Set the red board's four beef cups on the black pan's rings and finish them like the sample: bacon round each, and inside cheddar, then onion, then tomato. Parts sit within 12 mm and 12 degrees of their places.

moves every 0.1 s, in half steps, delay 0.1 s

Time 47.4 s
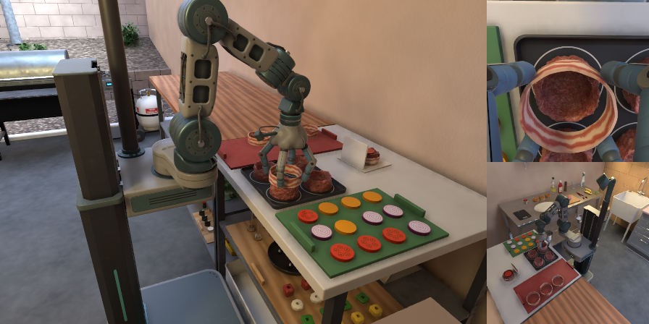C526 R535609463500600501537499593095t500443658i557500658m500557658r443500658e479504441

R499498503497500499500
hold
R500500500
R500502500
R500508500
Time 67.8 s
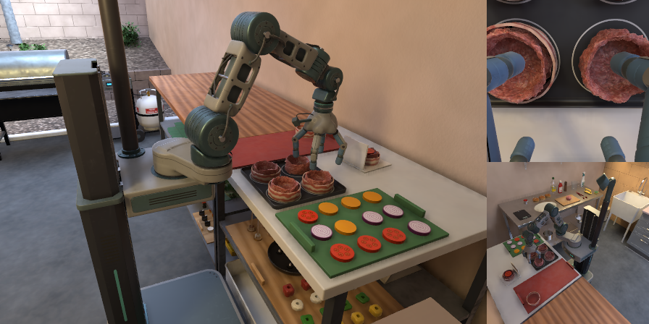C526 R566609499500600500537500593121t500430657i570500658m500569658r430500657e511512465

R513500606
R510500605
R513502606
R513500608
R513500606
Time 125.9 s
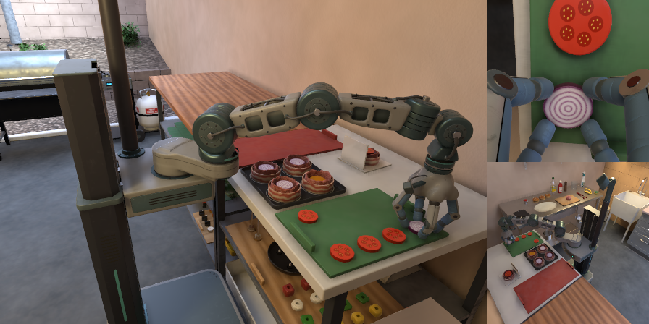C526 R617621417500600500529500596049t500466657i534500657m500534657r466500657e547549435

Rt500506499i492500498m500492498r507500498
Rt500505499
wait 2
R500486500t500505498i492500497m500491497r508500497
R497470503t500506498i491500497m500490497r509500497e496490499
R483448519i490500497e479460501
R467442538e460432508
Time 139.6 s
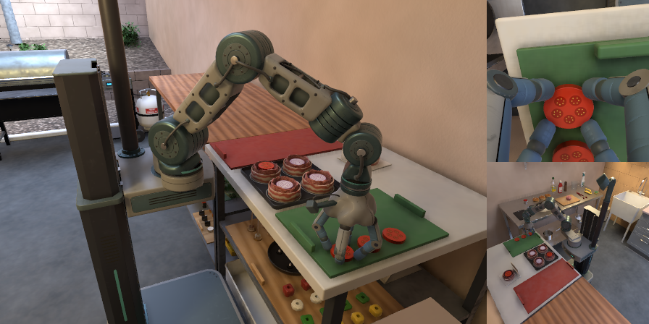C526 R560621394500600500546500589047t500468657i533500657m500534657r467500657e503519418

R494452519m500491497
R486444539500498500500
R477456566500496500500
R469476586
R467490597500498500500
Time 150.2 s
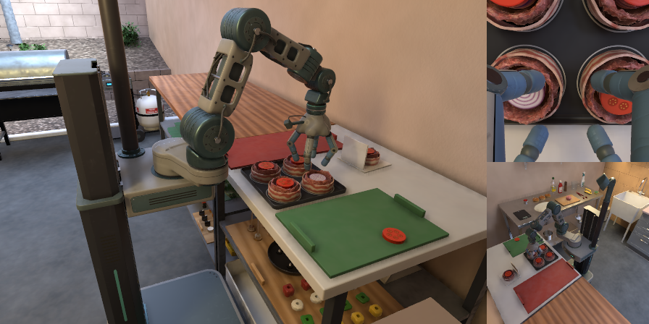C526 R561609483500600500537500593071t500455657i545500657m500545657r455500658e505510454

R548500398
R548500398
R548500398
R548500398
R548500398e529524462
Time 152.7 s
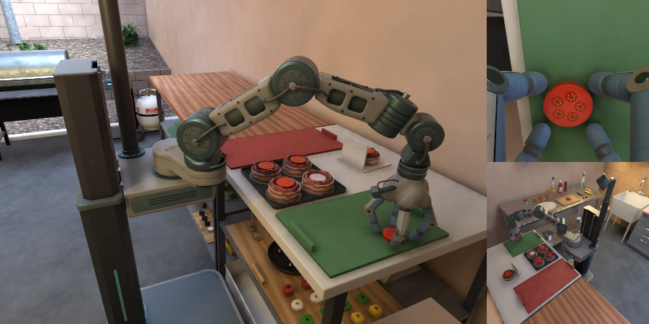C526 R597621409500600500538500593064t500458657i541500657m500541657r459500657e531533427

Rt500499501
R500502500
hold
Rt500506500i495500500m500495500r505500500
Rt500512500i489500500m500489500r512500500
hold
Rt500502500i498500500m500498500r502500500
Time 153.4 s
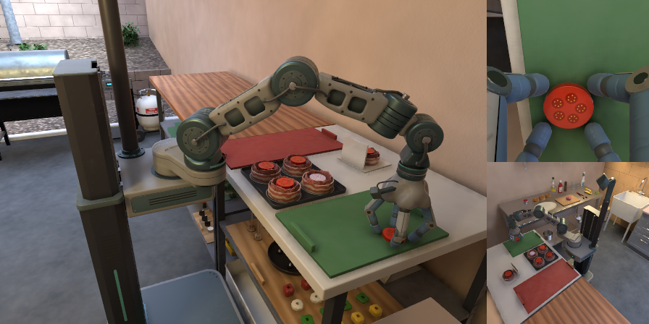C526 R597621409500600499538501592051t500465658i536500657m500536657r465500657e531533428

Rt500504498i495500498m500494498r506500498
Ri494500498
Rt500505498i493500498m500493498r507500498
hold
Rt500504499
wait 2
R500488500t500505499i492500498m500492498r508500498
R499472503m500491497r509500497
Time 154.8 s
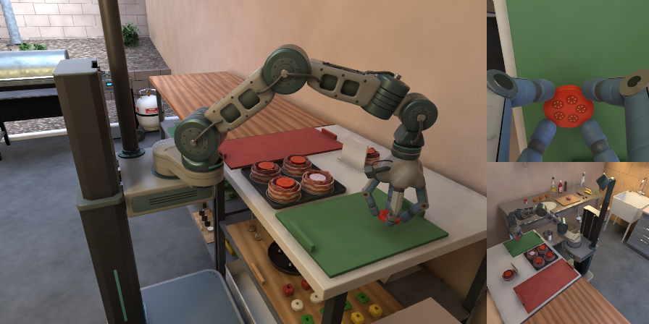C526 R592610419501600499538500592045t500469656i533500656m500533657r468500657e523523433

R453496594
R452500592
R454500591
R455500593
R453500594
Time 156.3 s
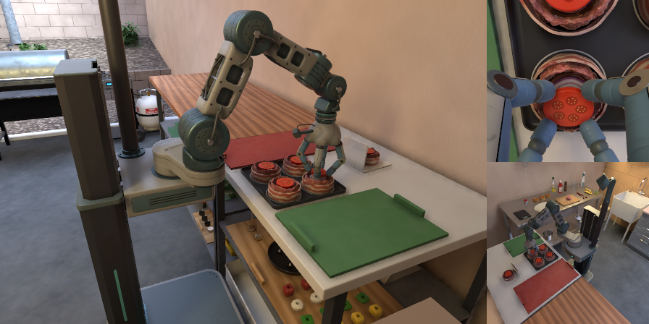C526 R563612474500600500538500593044t500469656i532500656m500532656r469500656e505510452

Rt500503500i495500499m500494499r505500499
R502502499t500501500i498500500m500498500r502500500
Rt500499500i501500500m500501500r499500500
Rt500497500i503500500m500503500r497500500
R500494500t500495500i505500500m500505500r495500500
R498484501t500482500i518500500m500518500r481500500
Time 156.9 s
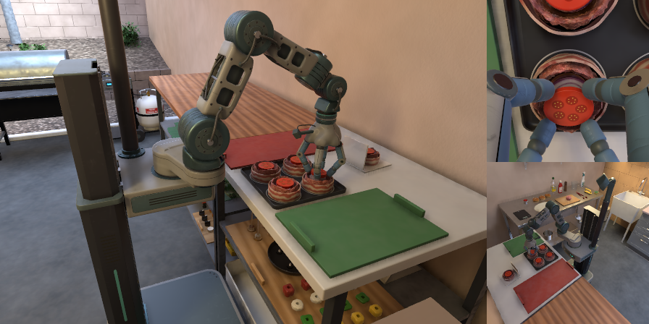C526 R563612474500600500538500593048t500467657i534500656m500534657r467500657e505511452

R498472501t500472501i529500501m500528501r471500501
R497460499t500475500m500525500r474500500
R492440495t500485500m500516500
R482424492t500494500
R466418487i503500500m500503500
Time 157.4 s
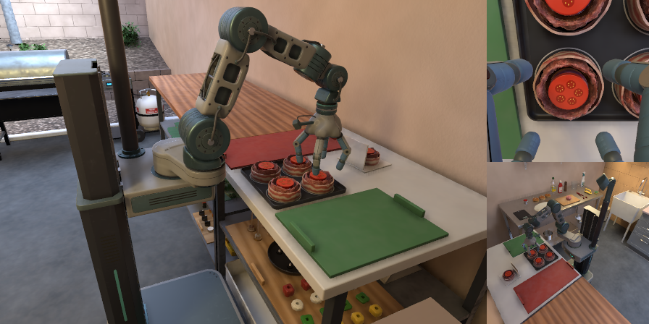C526 R562601474500600500538500593106t500437657i562500657m500562657r438500657e498507450

R453420481
R447428477
R448436479
R458450483
R471466489
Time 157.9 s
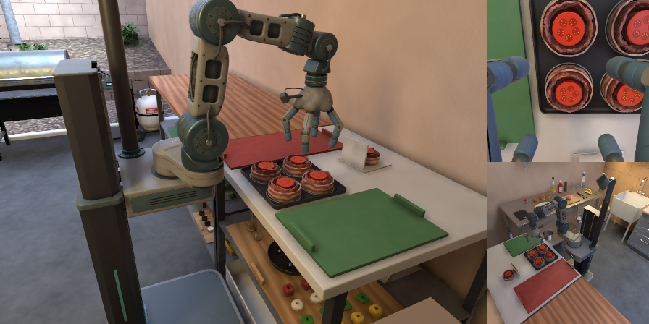C526 R550581469501600500538500593109t500436658i564500657m500564657r436500657e482504443

R485484495
hold
R500500500
hold
hold
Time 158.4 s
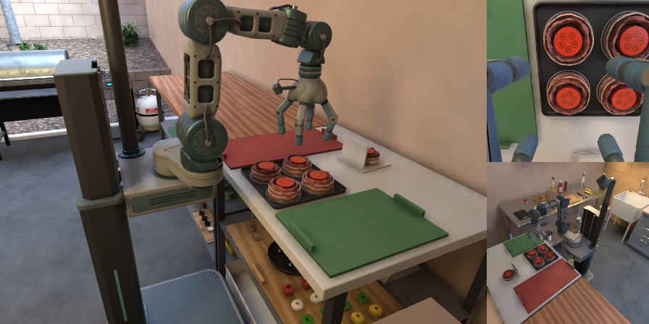C526 R547578468500600500538500593109t500436658i564500657m500564657r436500657e480504442

hold
hold
hold
hold
hold
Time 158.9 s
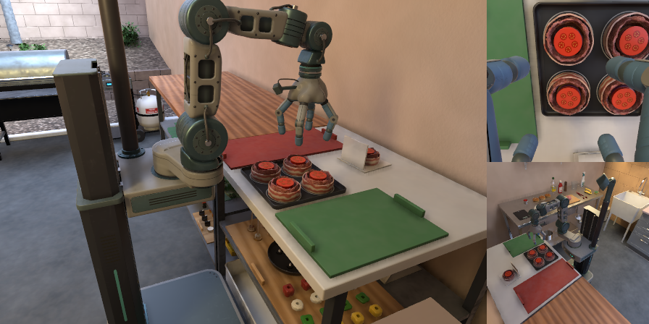C526 R547578468500600500538500593109t500436658i564500657m500564657r436500657e480504442

hold
hold
hold
hold
hold
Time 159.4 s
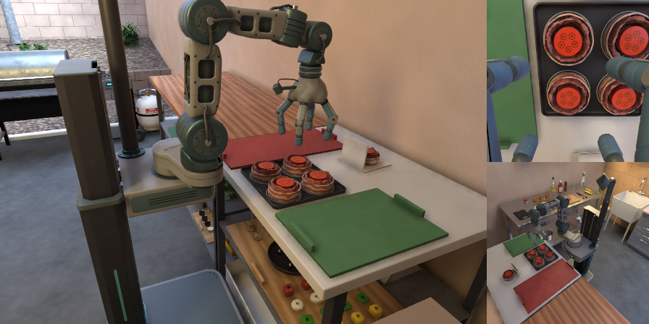C526 R547578468500600500538500593109t500436658i564500657m500564657r436500657e480504442

done
